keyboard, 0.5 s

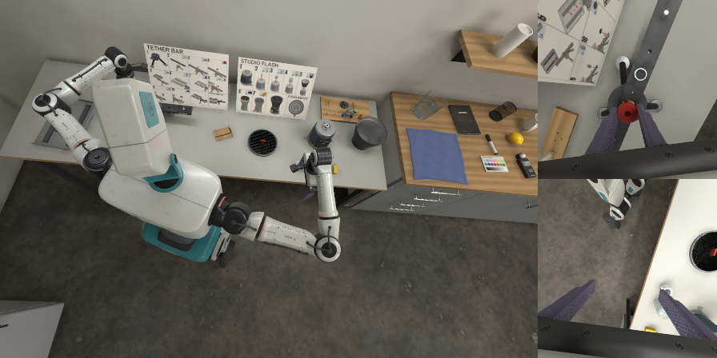R 267 964 355, 0 100 0, -8 0 100, 128. L -511 1054 788, 0 100 0, 45 0 -89, 38. Base. Camera 1218, 12 93 35, 99 -12 0

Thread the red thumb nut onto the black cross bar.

L> f12 x10
